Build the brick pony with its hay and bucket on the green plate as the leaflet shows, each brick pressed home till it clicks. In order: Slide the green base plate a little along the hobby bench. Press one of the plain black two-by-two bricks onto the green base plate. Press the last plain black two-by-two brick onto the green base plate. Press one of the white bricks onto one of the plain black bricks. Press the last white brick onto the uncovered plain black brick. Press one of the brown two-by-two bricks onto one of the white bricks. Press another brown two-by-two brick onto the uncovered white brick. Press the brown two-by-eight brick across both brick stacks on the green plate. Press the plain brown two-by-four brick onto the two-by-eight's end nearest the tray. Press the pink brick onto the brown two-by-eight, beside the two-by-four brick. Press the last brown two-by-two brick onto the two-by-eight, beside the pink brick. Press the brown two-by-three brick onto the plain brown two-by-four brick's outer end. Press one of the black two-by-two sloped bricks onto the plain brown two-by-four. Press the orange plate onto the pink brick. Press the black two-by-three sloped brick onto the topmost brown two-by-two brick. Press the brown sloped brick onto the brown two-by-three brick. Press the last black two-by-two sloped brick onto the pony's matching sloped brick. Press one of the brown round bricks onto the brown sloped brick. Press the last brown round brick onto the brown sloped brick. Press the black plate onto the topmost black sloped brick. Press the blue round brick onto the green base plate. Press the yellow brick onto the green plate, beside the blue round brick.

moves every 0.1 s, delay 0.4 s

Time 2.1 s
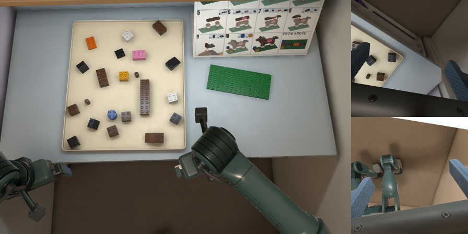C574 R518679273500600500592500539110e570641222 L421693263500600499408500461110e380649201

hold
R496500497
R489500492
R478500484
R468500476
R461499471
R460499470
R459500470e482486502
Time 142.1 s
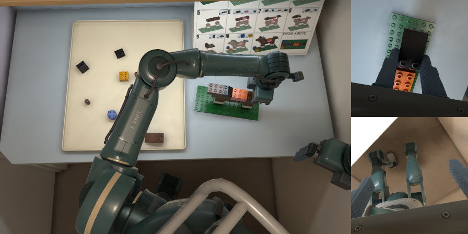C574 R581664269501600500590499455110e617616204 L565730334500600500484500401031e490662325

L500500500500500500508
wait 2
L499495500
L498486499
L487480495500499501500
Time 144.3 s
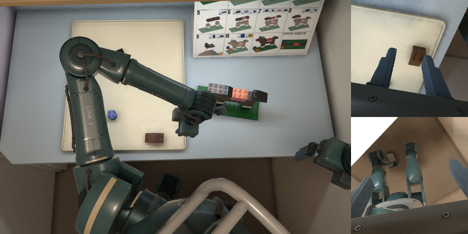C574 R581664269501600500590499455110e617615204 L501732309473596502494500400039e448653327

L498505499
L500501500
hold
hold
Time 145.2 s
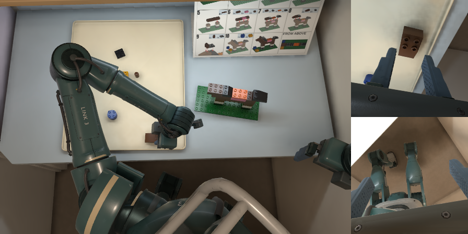C574 R581664269501600500590499455110e617615204 L486744303466594501496500400039e441660327

L500511500
L500509500
L500506500
hold
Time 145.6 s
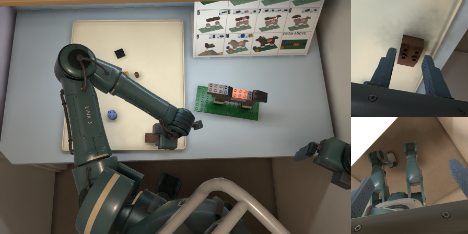C574 R581664269501600500590499455110e617615204 L486749303466594501496500400039e443662328

hold
L500500500500500500481
hold
hold
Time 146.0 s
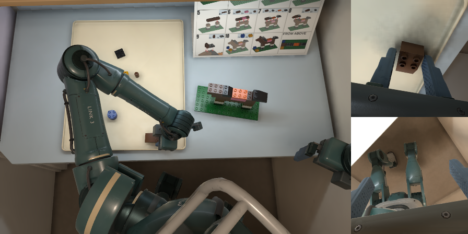C574 R581664269501600500590499455110e617615204 L486753303466594501496500400039e444665329

hold
hold
hold
L501490501
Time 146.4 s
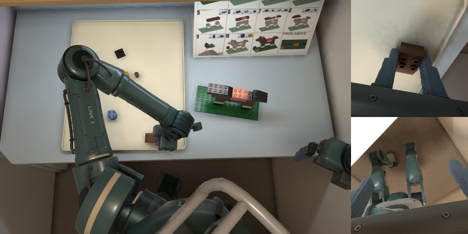C574 R581664269501600500590499455110e617615204 L486753303466594501496500400031e444665329

L504478503
L512463509500502500500
L520454516500503500500
L529453523500503501500
L536458528500503501500
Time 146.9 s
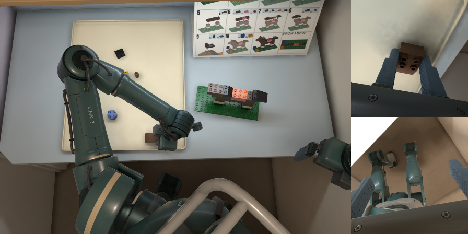C574 R581664269501600500590499455110e617615204 L486751304466594501496500400031e443664329

L541463532500503500500
L543468534500503500500
L544474535500503500500
L546480536501503500500
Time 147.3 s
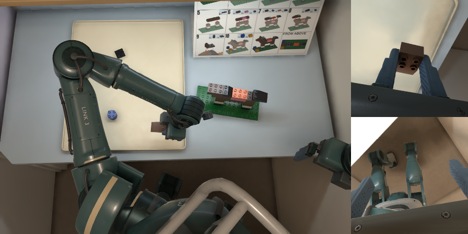C574 R581664269501600500590499455110e617615204 L497731312466594502492500400031e448653327

L545489535501503500500e542498498
L540497532501503500500
L527506523
L513512512
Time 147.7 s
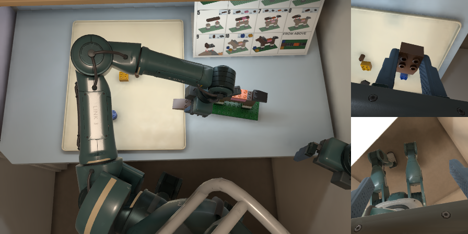C574 R581664269501600500590499455110e617615204 L515718327466594503488499401031e463649328

L504509505
L501504501
hold
hold
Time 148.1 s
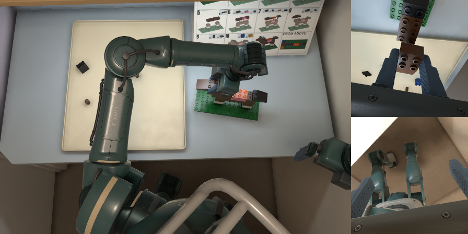C574 R582664269501600500590499455110e617616204 L529717338466594504485499401031e474651327

L500503500
L500506500
L500507500
L500506500
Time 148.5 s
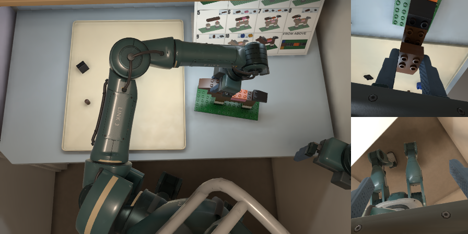C574 R581664269501600500590499455110e617616204 L530720339466594505485500401031e476652327

L499506500
L499506500
L499507500
L498509500
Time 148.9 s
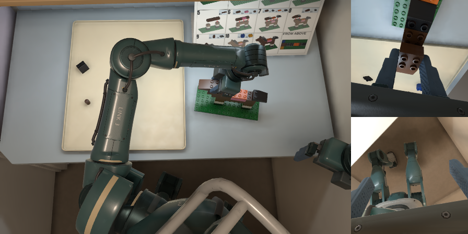C574 R581664269501600500590499455110e617616204 L531722339466594505485500401031e476653328

L498509500499500500500
hold
L499504500
L500501500
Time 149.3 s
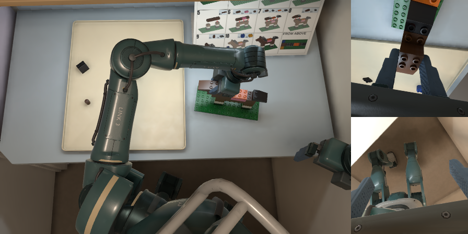C574 R581664269501600500590499455110e617616204 L530723339466594506485501401031e476654328

hold
hold
hold
L500500500500500500510
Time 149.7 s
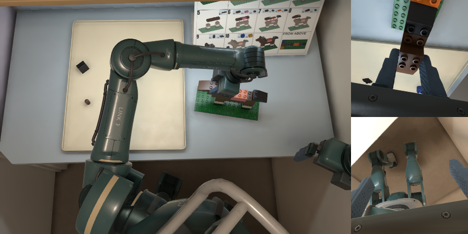C574 R581664269501600500590499455110e617616204 L530724339467594506485500401031e476654328

L500500500500500500508
hold
hold
L500495499
L499486498
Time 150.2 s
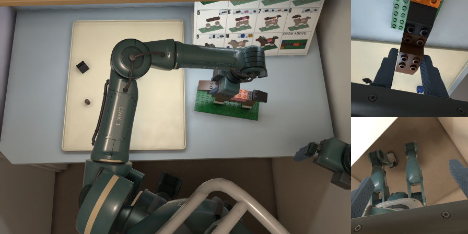C574 R581664269501600500590499455110e617616204 L530724339466594505485500401038e476654328

L486481495500502499500
L463483492500506497500
L446490493499508496509
L438497496499510495500e428497495
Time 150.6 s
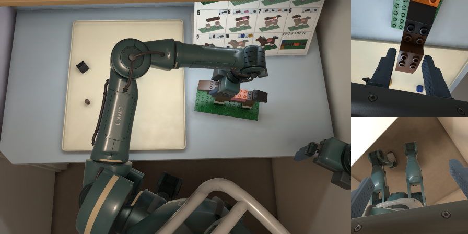C574 R581664269501600500590499455110e617616204 L530722339466594505485500401039e476654328

L437503500498511495500e427503489
L436506503498511496500
L436509506498511496500
L438510509498511496500
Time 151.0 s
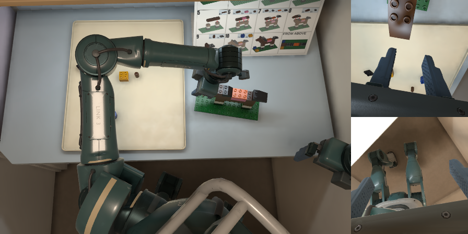C574 R581664269501600500590499455110e617616204 L514716336472596508476501403044e459650328

L438511512497511496500
L438512515497511496500
L439514518497511496500
L440515520497511496500
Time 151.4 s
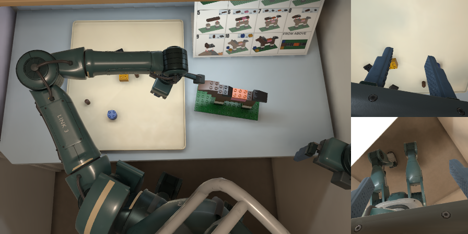C574 R581664269501600500590499455110e617615204 L483720338482598509458501409048e420657317

L443516523497511497500
L443517525497511497500
L446517527497511497500
L447519529497511497500
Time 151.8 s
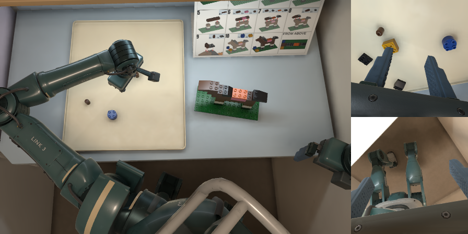C574 R581664269501600500590499455110e617615204 L460725344489599507446500416048e403667303

L452521530497511497500
L457523530497509497500
L467521526498506498500
L481517517500503500500
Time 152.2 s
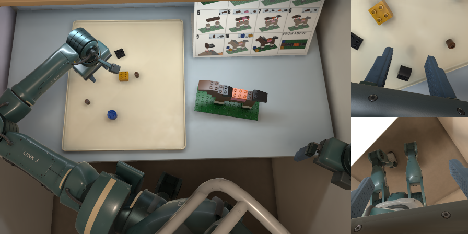C574 R581664269501600500590499455110e617615204 L433733356497600503431500428048e394674291

L492512509
hold
L500501501500500500500
hold
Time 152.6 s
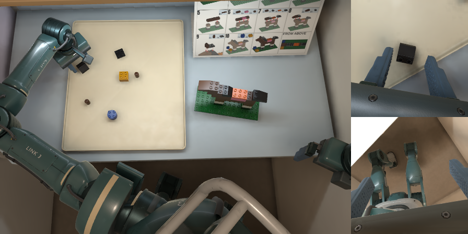C574 R581664269501600500590499455110e617615204 L418742366500600500425500434048e397673295

hold
L499509504
L498519507500501500500
L498523506
L499521502
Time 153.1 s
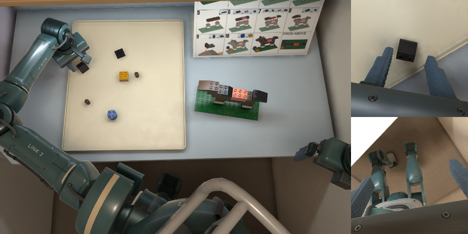C574 R581664269501600500590499455110e617615204 L418743367500600500424500435048e397673296

L500514500
L500507500
hold
hold
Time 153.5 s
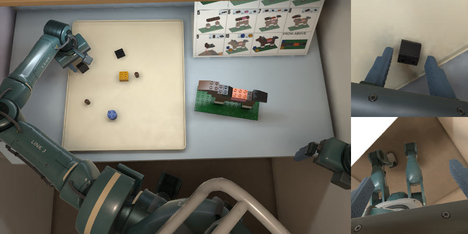C574 R581664269501600500590499455110e617615204 L417750369500600500424500435048e399673299

L500500500500500500472
hold
hold
hold
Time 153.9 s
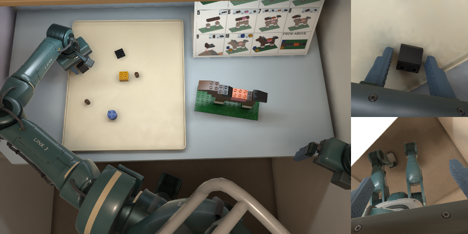C574 R581664269501600500590499455110e617615204 L417754369500600500424500435048e400673300

hold
hold
hold
hold
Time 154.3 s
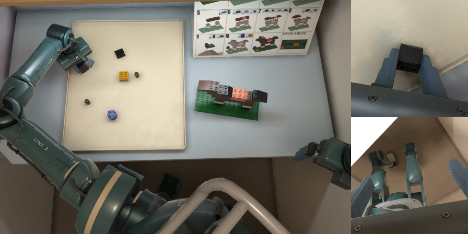C574 R581664269501600500590499455110e617615204 L417754369500600500424500435031e400673300

L503490498
L507479494500499500500
L518470485500496500500
L530465475500493500500
L540465471500491500500
L546470470499490500500
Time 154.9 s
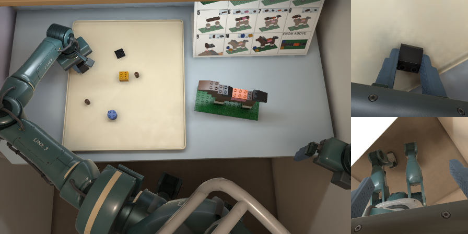C574 R581664269501600500590499455110e617615204 L418751368500600500424500435031e399673298

L549475471499490500500
L552477472499490499500
L555478474499490499500
L556480476499490500500
